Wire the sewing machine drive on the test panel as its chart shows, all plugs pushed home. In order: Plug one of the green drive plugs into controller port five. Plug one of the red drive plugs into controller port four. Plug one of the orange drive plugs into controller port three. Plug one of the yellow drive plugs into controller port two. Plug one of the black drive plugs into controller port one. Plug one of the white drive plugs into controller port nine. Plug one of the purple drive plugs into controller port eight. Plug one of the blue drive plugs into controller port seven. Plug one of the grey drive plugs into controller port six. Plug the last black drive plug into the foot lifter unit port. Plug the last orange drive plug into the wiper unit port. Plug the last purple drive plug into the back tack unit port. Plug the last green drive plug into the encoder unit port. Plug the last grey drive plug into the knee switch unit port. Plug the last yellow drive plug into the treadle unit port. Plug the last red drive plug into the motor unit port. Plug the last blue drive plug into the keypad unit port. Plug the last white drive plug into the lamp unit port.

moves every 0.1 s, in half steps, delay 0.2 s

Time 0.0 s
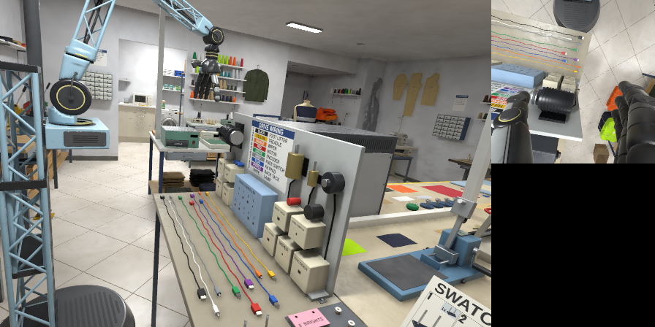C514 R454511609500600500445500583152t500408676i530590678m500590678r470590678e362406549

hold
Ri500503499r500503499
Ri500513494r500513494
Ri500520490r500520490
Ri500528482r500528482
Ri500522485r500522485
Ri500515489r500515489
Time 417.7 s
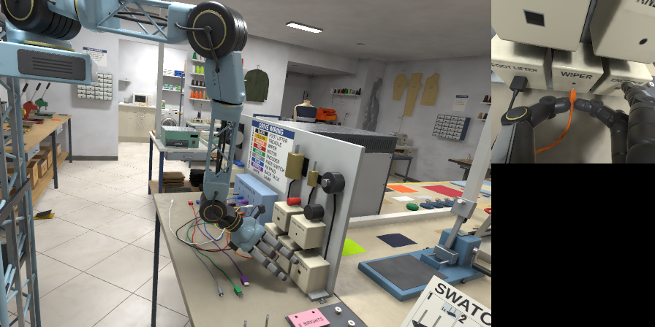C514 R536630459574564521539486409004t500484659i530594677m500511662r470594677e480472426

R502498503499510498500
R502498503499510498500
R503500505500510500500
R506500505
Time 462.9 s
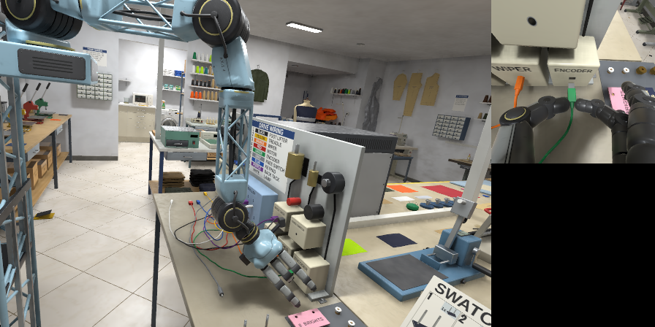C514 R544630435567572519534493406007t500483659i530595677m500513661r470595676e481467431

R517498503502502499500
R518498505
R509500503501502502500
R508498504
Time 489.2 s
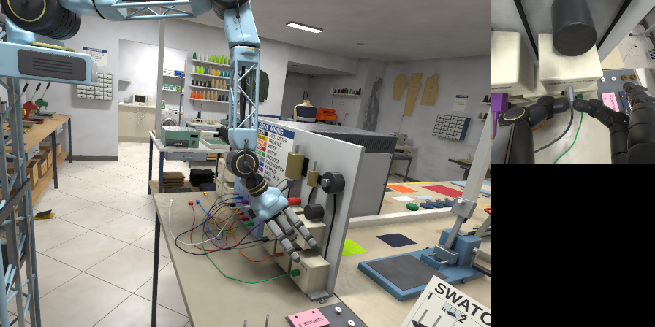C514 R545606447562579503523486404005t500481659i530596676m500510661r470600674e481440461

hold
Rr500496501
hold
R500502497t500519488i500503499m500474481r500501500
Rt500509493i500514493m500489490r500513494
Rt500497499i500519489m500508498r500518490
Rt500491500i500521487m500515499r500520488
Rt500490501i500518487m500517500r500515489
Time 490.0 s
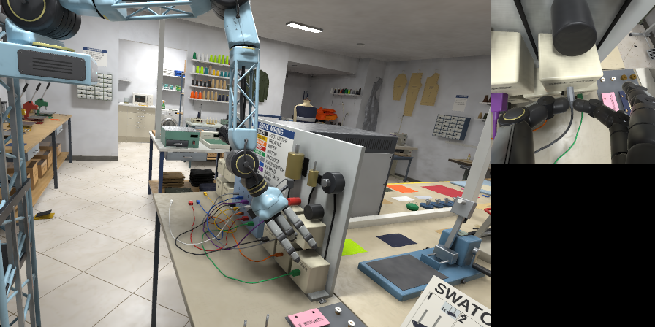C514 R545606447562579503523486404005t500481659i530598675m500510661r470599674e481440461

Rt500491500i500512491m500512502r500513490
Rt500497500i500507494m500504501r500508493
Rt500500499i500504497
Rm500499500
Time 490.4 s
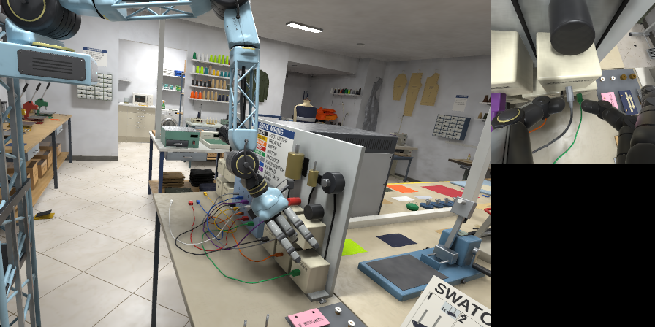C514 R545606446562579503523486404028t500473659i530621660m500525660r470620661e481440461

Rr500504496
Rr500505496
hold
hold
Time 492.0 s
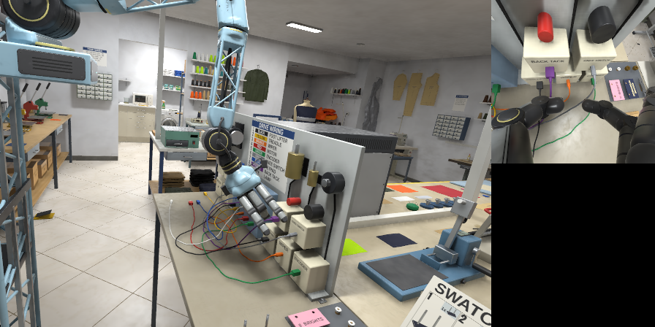C514 R521595459560580505525487404029t500473658i530625657m500525660r470625657e477426471

R441510597501496504500
R449514601501496504500
R452518602502496503500e483514580
R454518602502496503500e478514584
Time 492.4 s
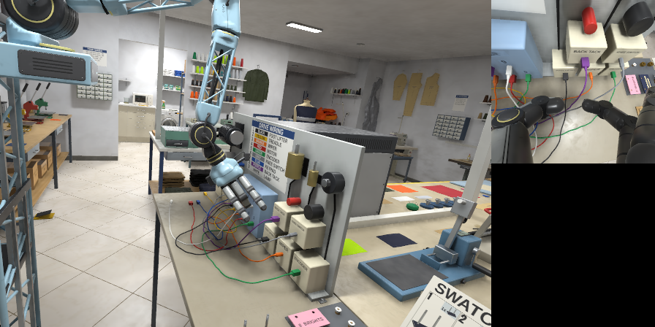C514 R508596477558581507528488405029t500473658i530625657m500525660r470625657e474425485

R454520605501496504500e475514583
R453520604501496504500e471512584
R453518604501496504500
R454518602501496504500
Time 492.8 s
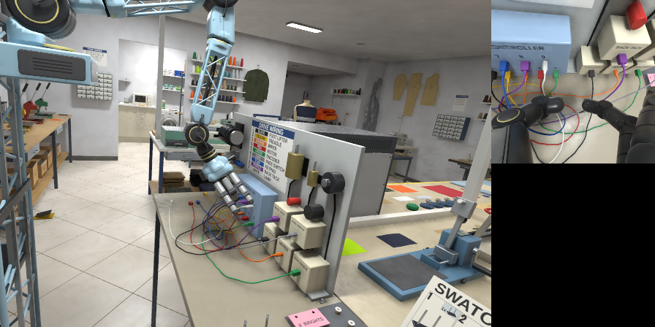C514 R498599498555583509531490405029t500473658i530625657m500525660r470625657e470427502

R455516604502496503500
R454518602502496503500e463512572
R453518601501496504500e456512577
R453518604501496504500e454512574
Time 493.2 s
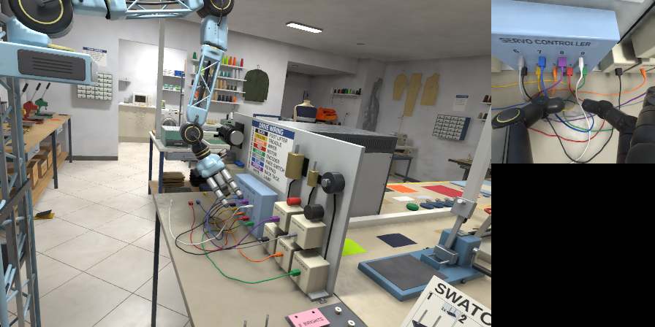C514 R489603519553584512534492406029t500473658i530625657m500525660r470625657e463430517

R455518604501496504500e451512570
R454518602501496504500e449512570
R454518602502496503500e448512568
R453520601502496503500
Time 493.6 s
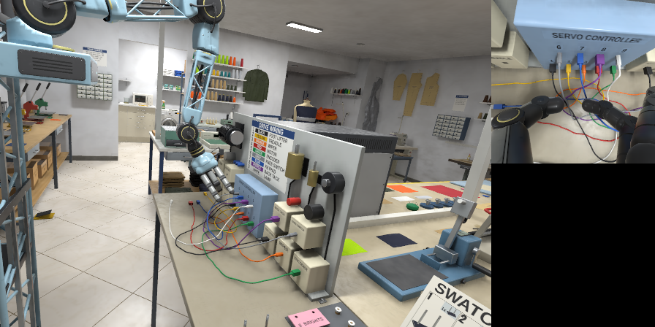C514 R480607540550586513536493407029t500473658i530625657m500525660r470625657e454432532

R455526600501496504500
R453534596501496504500
R450542593
R451552588502496503500e448548555
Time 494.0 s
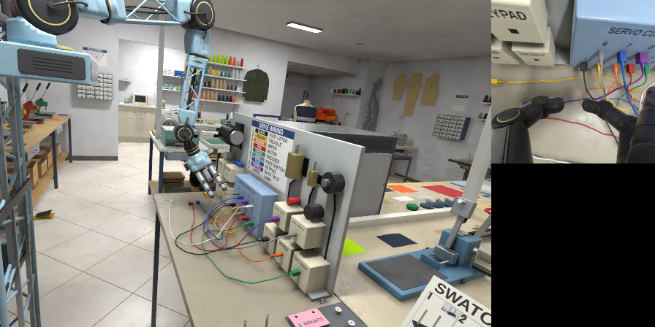C514 R470612560547587515539495408029t500473658i530625657m500525660r470625657e444436545

R451560580e449556553
R454560571500496503500
R460554562500498503500
R470544548501498502500
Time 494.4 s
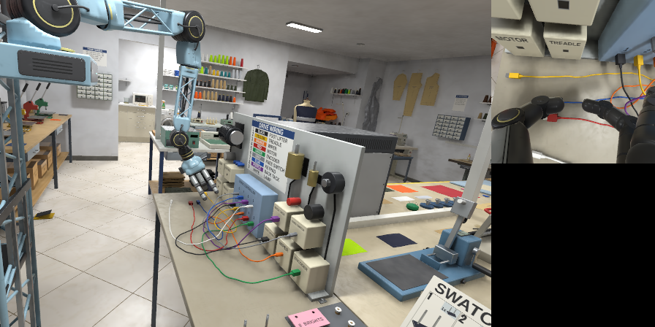C514 R460623578545588517541497409029t500473658i530625657m500525660r470625657e433445556

R478532532501498502500
R488518518
hold
hold
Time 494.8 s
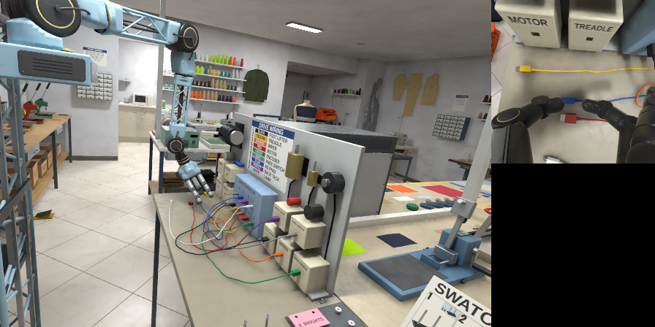C514 R454631587544588517542497409029t500473658i530625657m500525660r470625657e426455563

hold
hold
hold
R501514502
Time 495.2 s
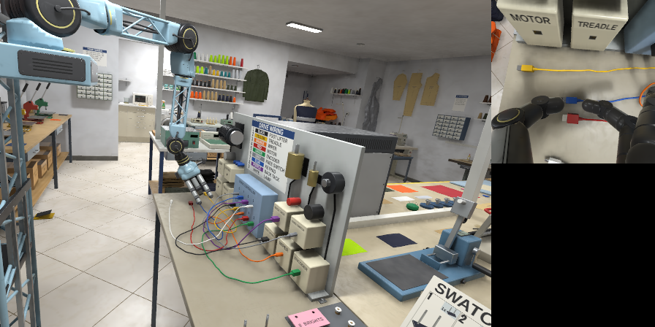C514 R454631587544588517542497409029t500473658i530625657m500525660r470625657e426456563

R503530500
R503542500500502500500
R504544502
R501538502
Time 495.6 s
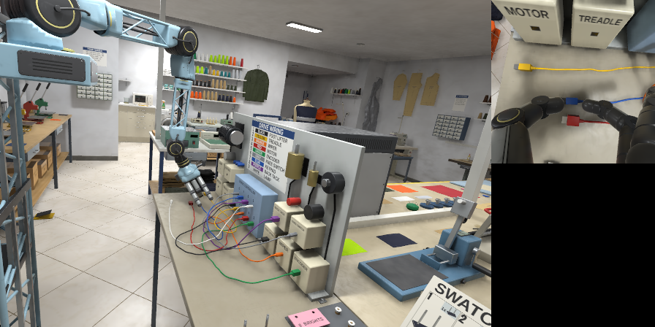C514 R454635588544588517542497409029t500473658i530625657m500525660r470625657e426458563

R502528499
R500514500
hold
R499502498
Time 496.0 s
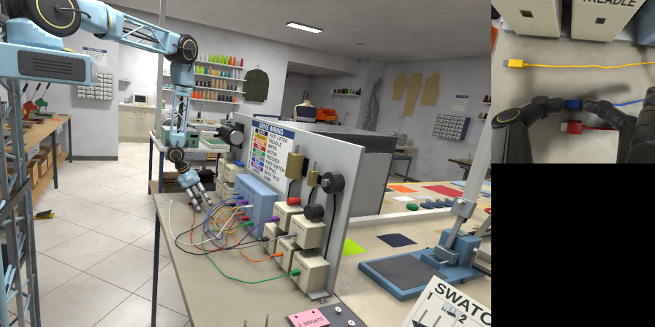C514 R455642588544588517541497409029t500473658i530625657m500525660r470625657e426466563

hold
hold
Rt500499501
hold
Rt500500501m500499500
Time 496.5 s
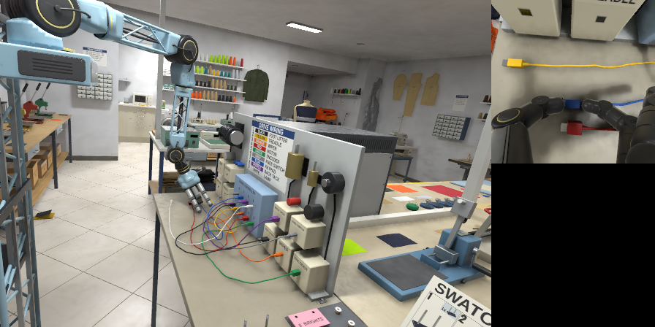C514 R455642588544588517541497409028t500474657i530625657m500525660r470625657e426467563

Rt500504501m500495500
hold
Rm500495500
R499504498t500503501m500495500
Rm500495500
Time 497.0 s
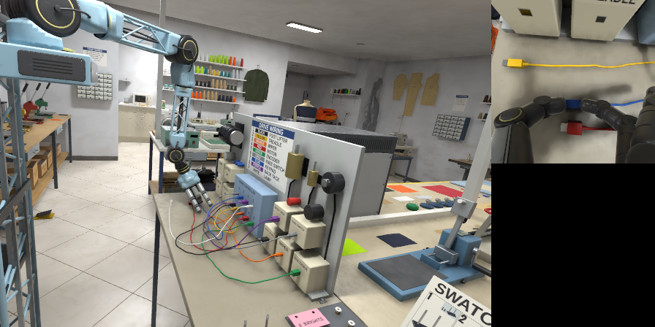C514 R455642588544588517541497409021t500477657i530625657m500521660r470625657e427467563

Rt500498500m500499499
Rt500499499i500498501m500496497r500498502
R500504500t500501498i500495505m500493496r500494505
R500498500t500503499i500493506r500493506
R498492501496500498500i500492506m500493497r500492506e477492516
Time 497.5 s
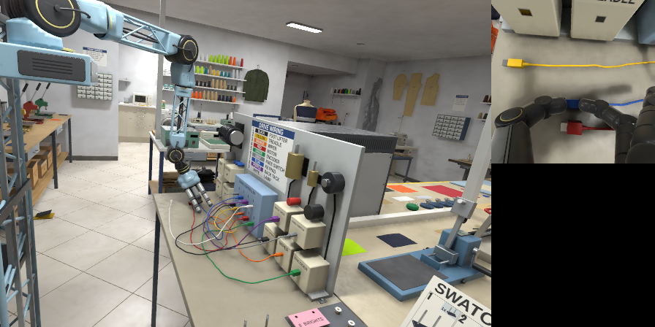C514 R455642588544588517541497409019t500477657i530624657m500519660r470625657e427467563

R500486500492500496500i500492506r500492506e459486526
R498482501489500495500i500492506m500494498r500492506e452486529
R500480500489500495500t500502499i500492505m500497499r500492505e447484529
R501480502489500495500i500492505r500492505e443484530
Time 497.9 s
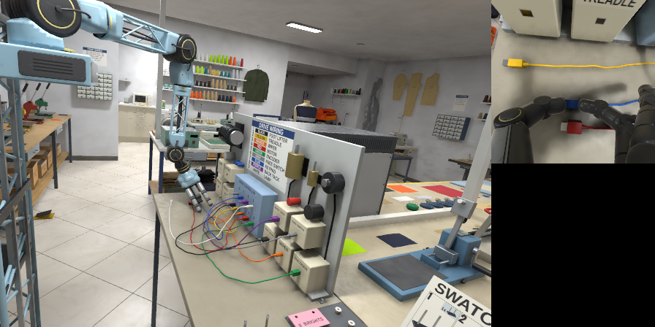C514 R455641588545588515541495409019t500476658i530615664m500518660r470616664e423465565

R500482503492500496500r500495503e451484524
R500484503493500497500t500503499i500496503m500496498r500495503
Rt500502499i500497501m500497499r500497501
Ri500499500r500499500
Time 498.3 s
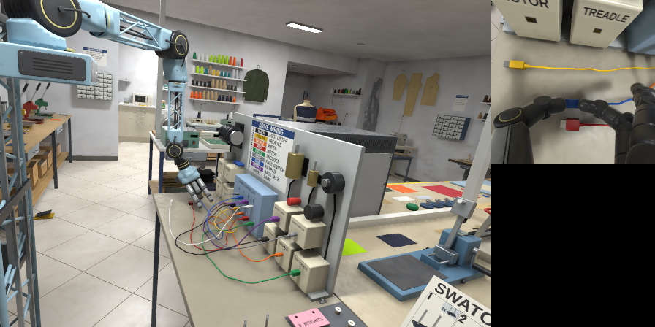C514 R455637588547588510541488410019t500476658i530607670m500518660r470607670e414462570

R500500500499500498500i500501499r500502499
Rt500503499i500503499
hold
hold
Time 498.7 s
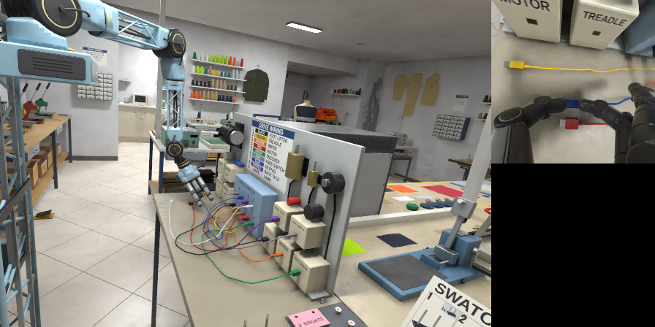C514 R455637588548588508541486410019t500477658i530604671m500518660r470605671e411462572

R492500491499498498500
R483500485496496498500
R468500478496492498500
R462498473493490497500
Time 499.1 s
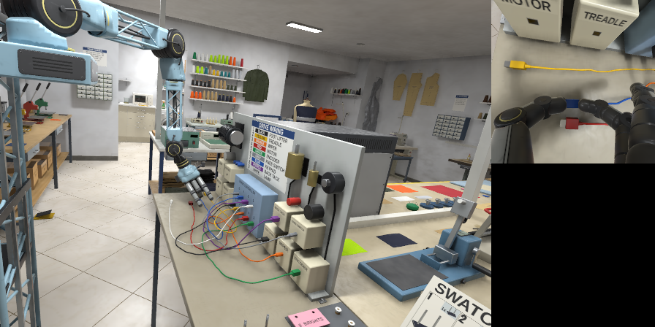C514 R454637588548587508542485410018t500477658i530607670m500519660r470606670e410462572

R454500466492486496500i500500499m500495498
R449500465491484494500m500496498
R449502465491486494500m500495498
R458504471492488496500i500500501m500496498
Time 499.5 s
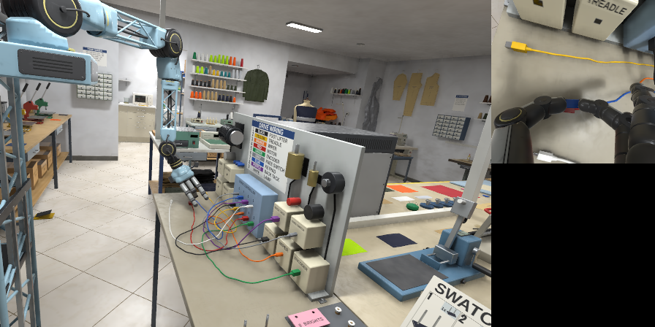C514 R447636582549587508547481414018t500477658i530606671m500519661r470606670e407461573

R471512479495492496500i500500501
R484520487496496498500e481522508
R491522494i500500499e486522505
R497518500e494518502
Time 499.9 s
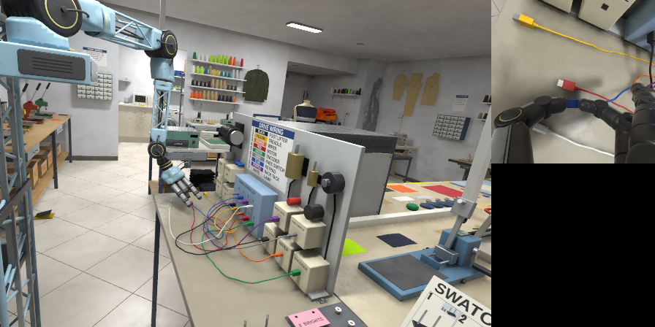C514 R438638577552585508554475420018t500477658i530607670m500519661r470606670e401463576

Re500508500
hold
hold
hold
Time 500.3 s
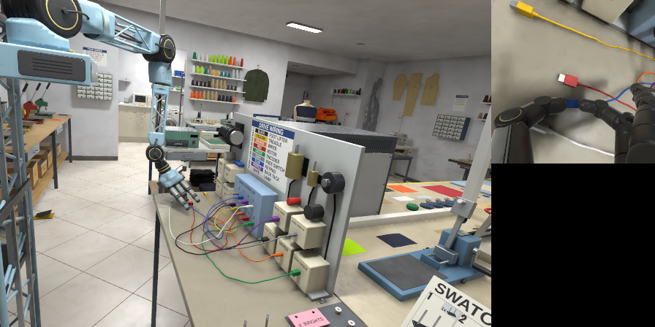C514 R437641576552585507554474420018t500477658i530607670m500519661r470606670e400467576

Rt500502499m500497498r500501500
Rt500501500m500499500r500501500
Rt500499500m500501500r500499500
Rr500499500
Rt500498500m500502500
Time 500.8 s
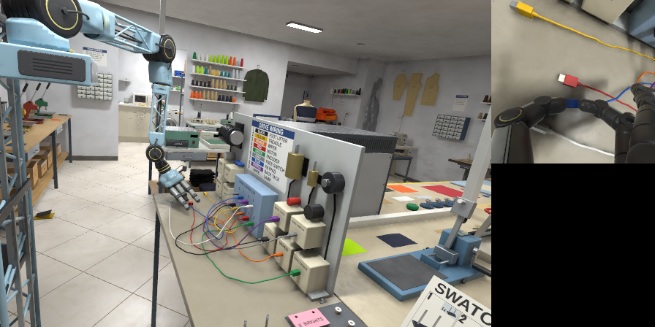C514 R437641576552585507554474420018t500477658i530607669m500519660r470608670e400467576

Rt500498500
Rt500496500m500504500
hold
hold
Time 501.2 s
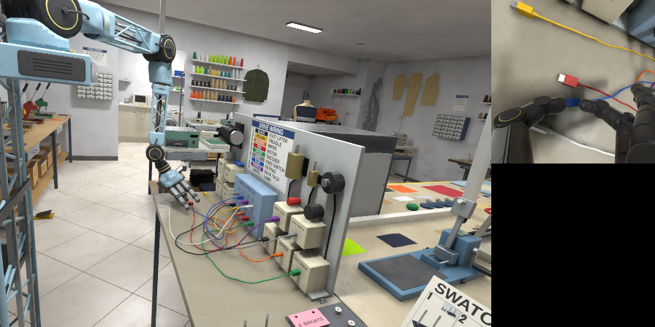C514 R437641576552585507554474420021t500476658i530607669m500520661r470606670e400467576

hold
hold
hold
hold
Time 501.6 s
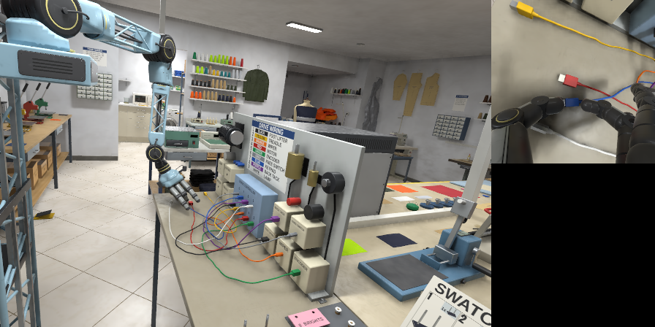C514 R437641576552585507554474420027t500473657i530607669m500523661r470607670e400467576

hold
R500498500
R500486500
R500472500
R502464499i500506496m500501499r500507496
R500468497t500501500i500511493r500512492e496470501
R500482500i500511493r500514490e494480502
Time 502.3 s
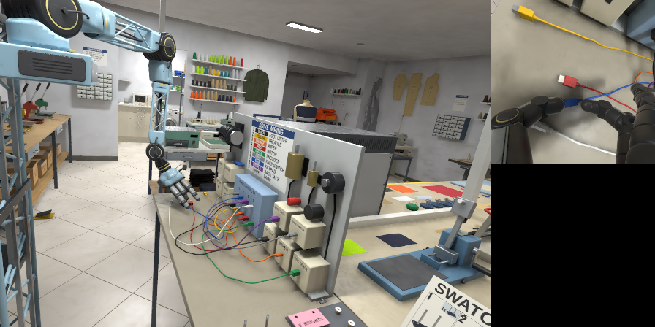C514 R437639576552585507554474420027t500473657i530607669m500523661r470607670e400464576

Ri500509493r500511491e500492500
R500498500i500508494r500507494
Rr500504496
Ri500504497
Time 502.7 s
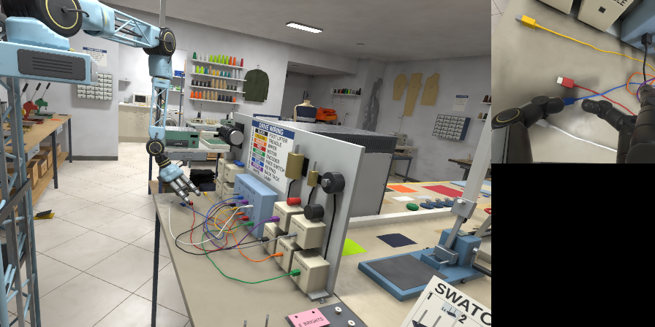C514 R437634576552585507554474420028t500473657i530618662m500524660r470620661e400460576

R500500500i500501499
R501498502r500501499e494498502
R499484506501500502500e496482501
R498464514504500502500i500502498e499460498
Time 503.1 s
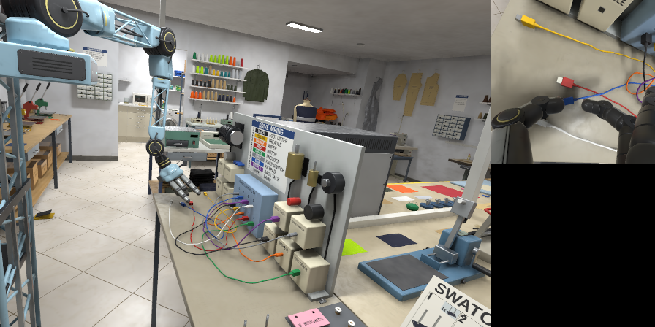C514 R437634576552585507554474420027t500474657i530624657m500524660r470624657e400460576

R503444532507504503500
R507436549508508504500
R520440574510510508500
R532454592511510509500
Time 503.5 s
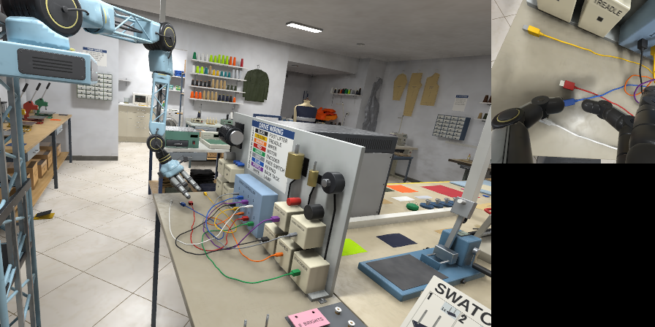C514 R437628579551586509554476419027t500474657i530623659m500524660r470624657e400454576

R545476603514512510500
R551496606516512509500
R555518600515510507500e508532501
R558534591512508506500
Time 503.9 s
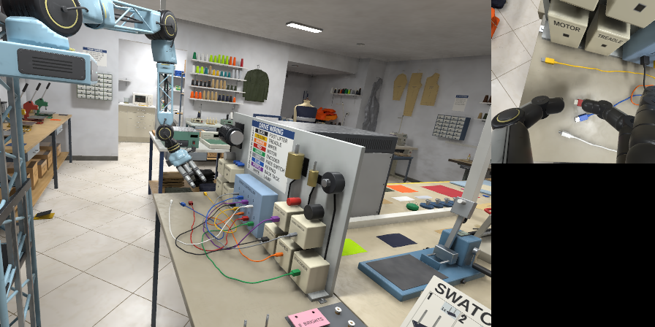C514 R443619596547587512549486414028t500474657i530623659m500524660r470624657e401444574

R550548572508506504500
R545552551507504503500
R532546532506502501500
R524530520
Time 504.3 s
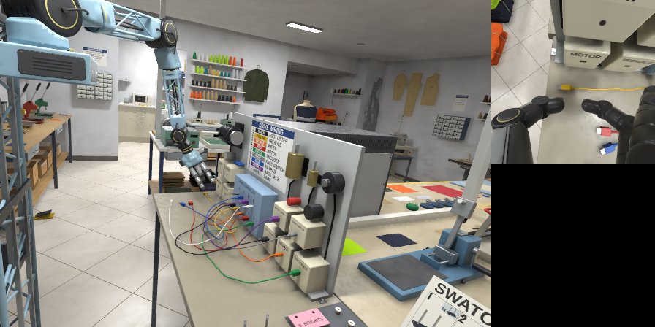C514 R454624615544588516543495410028t500474657i530623659m500524660r470624657e401454575

R511514509
hold
hold
hold
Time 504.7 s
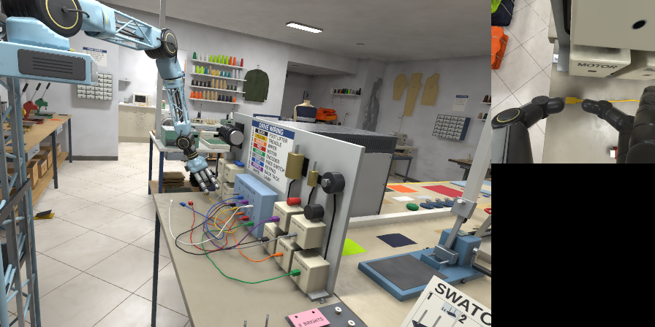C514 R459631620543588517542497409028t500474657i530623659m500524660r470624657e402463575

R500500500
hold
R500508500
R503522500
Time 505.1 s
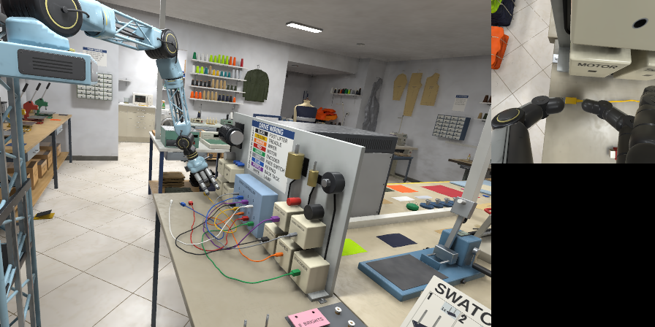C514 R459631620544588518542497409028t500474657i530623659m500524660r470624657e402463575

R503536500500502500500
R502544503
R501542502e491544501
R501534502
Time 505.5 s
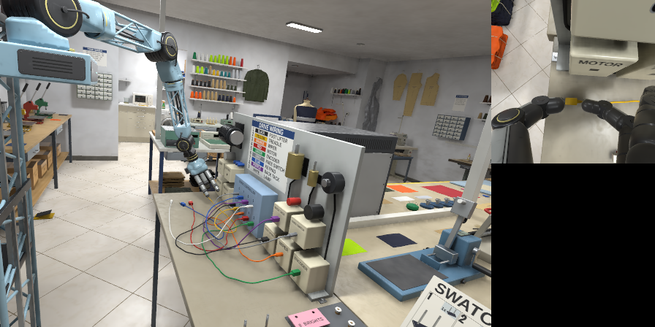C514 R459635620544588517542497409028t500474657i530623659m500524660r470624657e402467575

R500522500
hold
hold
Rt500499501
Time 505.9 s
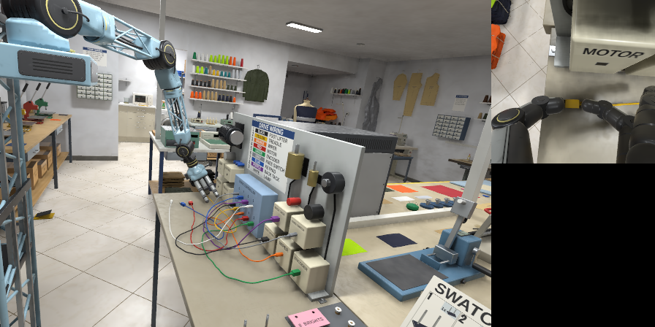C514 R459642621544588517541497409027t500474657i530623659m500524660r470624657e401474575

hold
Rt500501501i500502498m500499500
Rt500504501m500495500
R499504498
Rt500504501m500495500
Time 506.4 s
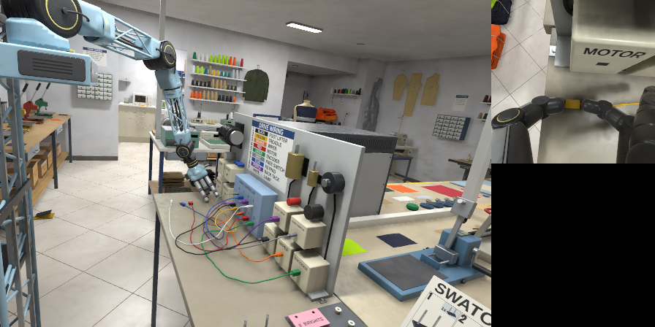C514 R459642621544588518542497409027t500474657i530623659m500524660r470624657e401474575

Rm500495500
Rt500497501m500500501
Rt500499500i500502498m500497499r500499501
Rt500501499i500499501m500494497r500496504
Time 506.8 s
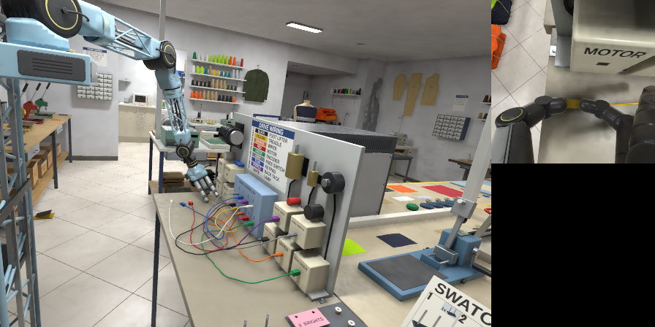C514 R459642621544588518542498409019t500478657i530622659m500520660r470624657e401474575

Rt500503499i500494505m500493496r500493506
Ri500491507r500492506
Rt500504499i500491507m500492496r500492506
Ri500492505r500492506
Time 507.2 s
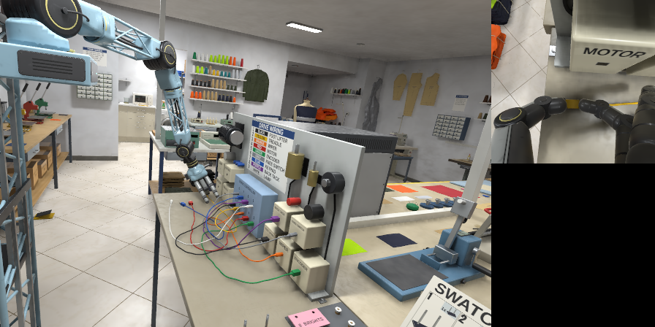C514 R459642621544588518542498409019t500477657i530619662m500519660r470620661e401474575

Ri500493505r500492505
hold
Ri500493504r500492505
R500502500499500498500i500497501r500492505
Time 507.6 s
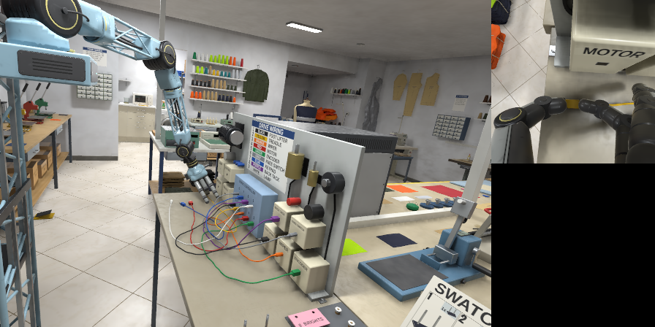C514 R459642620544588517541497409019t500477657i530609669m500519660r470615664e401474575

R500498500496500498500
R501494502493500497500i500497502r500492505e482500505
R501492502493500497500t500505498i500493503r500492505e486500505
R500490503492500496500t500503499m500494498r500493504e498498501
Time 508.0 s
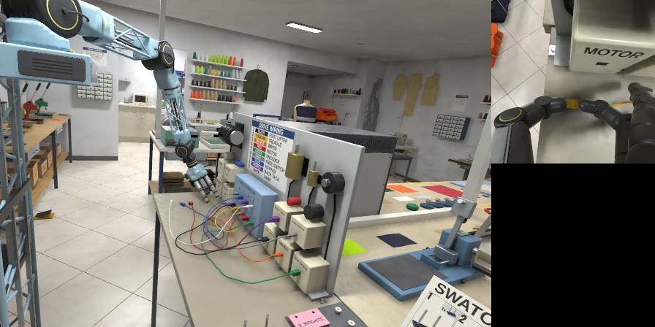C514 R459642620545588515542494409019t500477657i530605671m500519660r470609668e399475576

R498490501489500495500t500502499i500499500m500496499r500495503e514496495
R498490501491500497500i500504498r500498502
R499494498493500497500i500506497r500502500
Ri500505497r500503499
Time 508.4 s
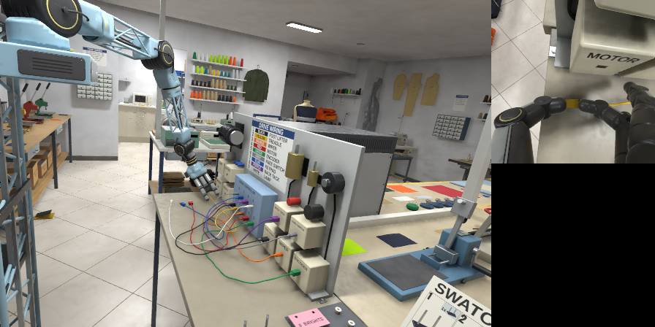C514 R459640621547588510541488410018t500477658i530599674m500519660r470602672e399474576

Ri500504497r500503498
Ri500503498r500502498
Ri500503499r500502498
hold
